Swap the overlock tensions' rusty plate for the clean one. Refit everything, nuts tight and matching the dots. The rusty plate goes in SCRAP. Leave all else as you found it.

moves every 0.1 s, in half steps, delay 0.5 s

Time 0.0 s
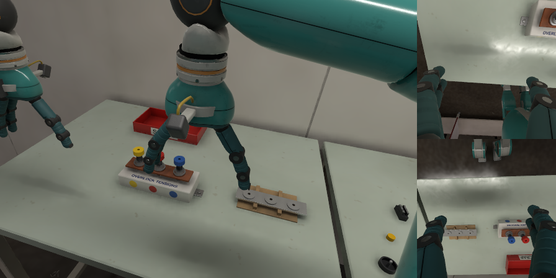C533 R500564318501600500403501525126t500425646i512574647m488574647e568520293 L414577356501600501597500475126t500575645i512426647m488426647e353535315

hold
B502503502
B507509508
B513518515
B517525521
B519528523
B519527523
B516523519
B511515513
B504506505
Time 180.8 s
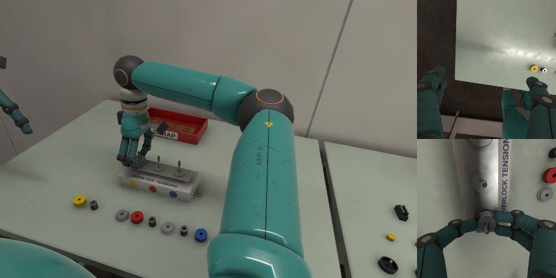C533 R461606375500600500473500404023t500479630i512519631m488519631e527550339 L386577365501600501599500485126t500575645i512426647m488426647e330536318

hold
Rt500505498i500496499m500496499
R500502500500498500500t500500499i500499500m500499500
R500500500t500498500i500502500m500502500
Rt500497500i500503500m500503500
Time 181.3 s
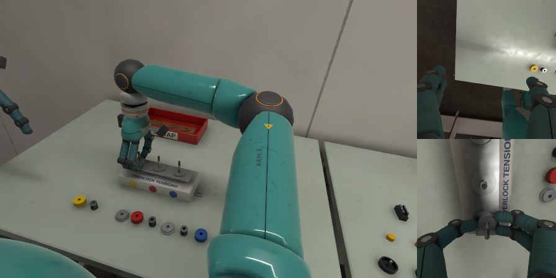C533 R461608375500600500473500404023t500479630i512519631m488519631e527551339 L386577365501600501599500485126t500575645i512426647m488426647e330536318

R498496501t500496500i500505500m500505500
R500490500t500495500i500506500m500505500
R500480500m500504500
R500472500t500498500
R500462500
R500454497e495468494
R497458484500502500500e499470493
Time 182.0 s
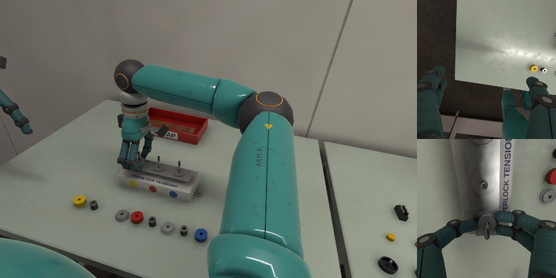C533 R461608375500600500474500403029t500476630i512522631m488522631e527551339 L387577365501600501599500485126t500575645i512426647m488426647e330536318

R495470467
R494484441
R493494422
R491502410e519488491
R489506409e512486492
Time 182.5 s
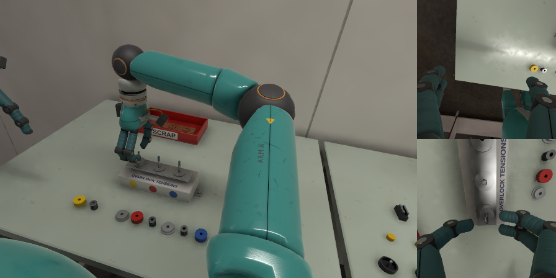C533 R461598374500600500473500404035t500473629i512526631m488525631e527545338 L386577365501600501599500485126t500575645i512426647m488426647e330536318

R490526416e510498496
R492550430
R494572457
R498582483499500498500
R500574497
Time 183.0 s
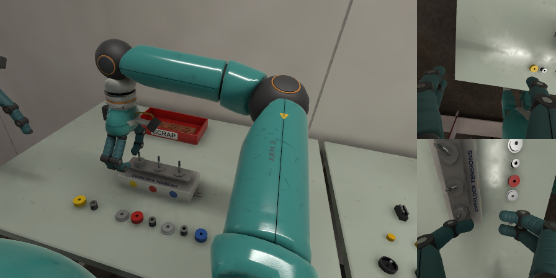C533 R459595358500600501473500404035t500473629i512526631m488525631e531543336 L387577365501600501599499485126t500575645i512426647m488426647e330536318

R500554500
R500528500
hold
hold
hold
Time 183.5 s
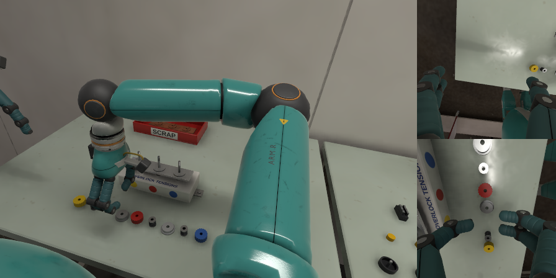C533 R457612342500600500473500404035t500473629i512526631m488525631e531550338 L386577365501600501599500485126t500575645i512426647m488426647e330536318

R500512500t500503499i500499499m500499499
R500526497t500505499i500497499m500497499e498506501
R500528497t500503500i500499500m500499500
R500520500t500503499i500497499m500497499
R500512500t500505498i500496498m500496498
Rt500505498i500495498m500495498
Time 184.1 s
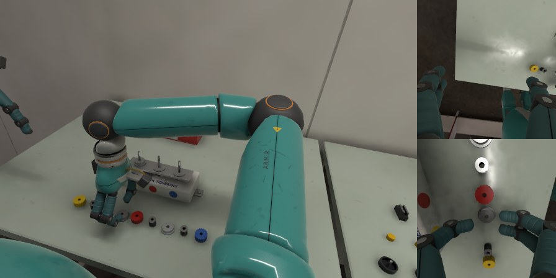C533 R457617342500600500473500404035t500473629i512526631m488525631e531552338 L386577365501600501599500485126t500575645i512426647m488426647e330536318

Rm500497499
Rt500496502i500502502m500502502
Rt500494503m500503502
Rm500503502
Rt500503501i500497501m500496501
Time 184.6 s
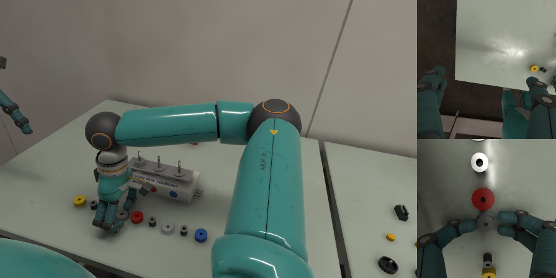C533 R457623342500600500473500404027t500478628i512523630m488522630e531555339 L387577365501600501599500485126t500575645i512426647m488426647e330535318

Rt500507500i500495500m500495500
Rm500495500
Rt500500499i500500499m500499500
Rt500503498i500497498m500496498
Rt500506496i500494497m500494496
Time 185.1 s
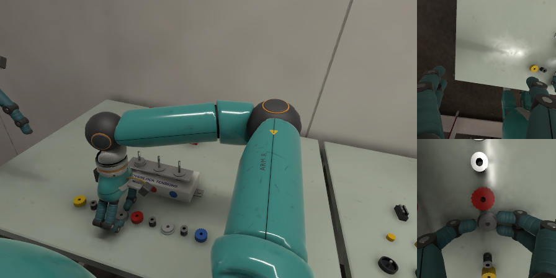C533 R457623342500600500473500404029t500476630i512522630m488522631e531555339 L386577365501600501599500485126t500575645i512426647m488426647e330535318

Rt500509495i500493497m500492496
hold
Ri500492497
hold
hold
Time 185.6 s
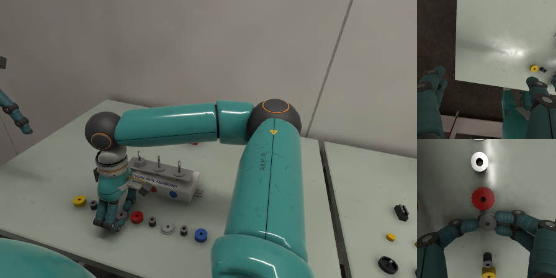C533 R457623342500600500473500404023t500480630i512520630m488520631e531555339 L386577365501600501599500485126t500575645i512426647m488426647e330535318

R500472500
R500440500
R500414500
R504402505
R515408527e512454484
R529426549e520464483
